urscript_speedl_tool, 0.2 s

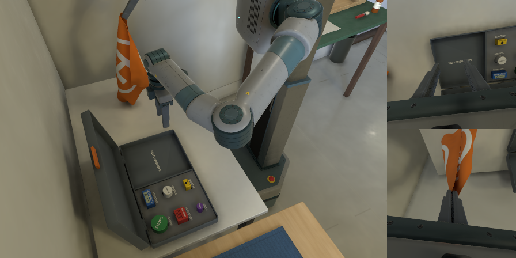R -265 555 1096, -59 81 -7, 11 0 -99, 2. L -111 799 764, 0 100 0, 39 0 -92, 59. Base. Camera 1005, 0 75 66, 100 -1 0

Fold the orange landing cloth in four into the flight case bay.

speedl(in_tool([0.000, 0.000, 0.000, 0.00, 0.00, 0.00]), a=5) # right
rq_move(254) # right
speedl(in_tool([0.000, 0.000, 0.000, 0.00, 0.00, 0.00]), a=5) # left
rq_move(137) # left
set_base([0.000, 0.000, 0.00])
